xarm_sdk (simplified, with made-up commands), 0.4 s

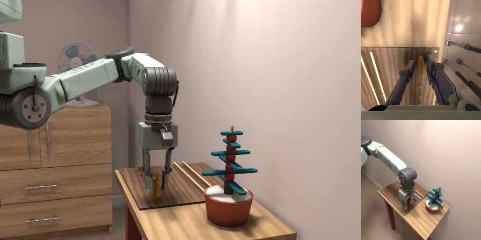R 548 -146 45, -1 0 -100, -100 -8 1, 28. Base. Camera 392 -959 353, 25 95 -18, 97 -25 3
arm.set_servo_cartesian([548.2, -146.4, 44.6, 179.7, -0.2, -85.3])
arm.set_gripper_position(197)
base.move(0.0, 0.0, 0.0)

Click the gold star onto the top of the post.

arm.set_servo_cartesian([548.5, -146.2, 44.8, 179.7, -0.2, -85.2])
arm.set_gripper_position(0)
